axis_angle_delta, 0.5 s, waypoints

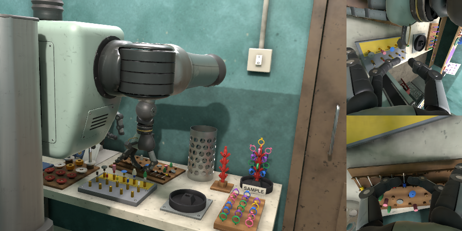R 519 -1 20, 1 5 -100, 17 98 5, 12, tips 0 -16 129, 23 103 129, 0 14 130, -23 102 130. L 411 44 181, 1 -64 -77, -8 -77 64, 16, tips 0 17 145, 23 -101 130, 0 -16 146, -23 -103 129. Base. Camera -531 -540 500, 91 36 -22, 38 -92 5

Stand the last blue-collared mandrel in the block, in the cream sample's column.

right position: 0.0 0.0 -0.7; rotation: 0.35 -0.91 -0.23 0.1; gripper: 1.2; thumb: 0.0 0.0 0.0; index: 0.0 0.0 -0.1; middle: 0.0 0.0 0.0; ring: 0.0 -0.1 0.0
left gripper: 1.5; thumb: 0.0 0.0 0.0; index: 0.0 -0.2 -0.1; middle: 0.0 0.0 0.0; ring: 0.0 -0.1 -0.1
base: 0.0 0.0 0.0
